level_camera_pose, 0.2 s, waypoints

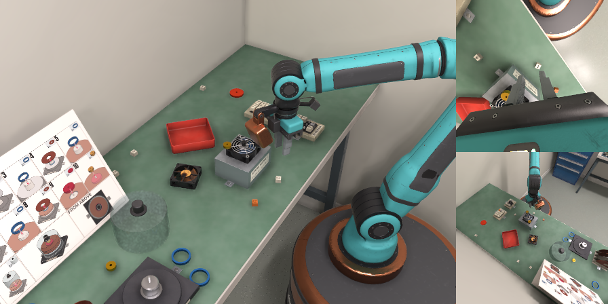R 150 900 1079, 0 100 1, 48 1 -88, 30. Base. Camera 1817, 0 65 76, 100 1 0
R538725520500600501548501412030 B500500500

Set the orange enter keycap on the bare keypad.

R522733498500600500515500401030
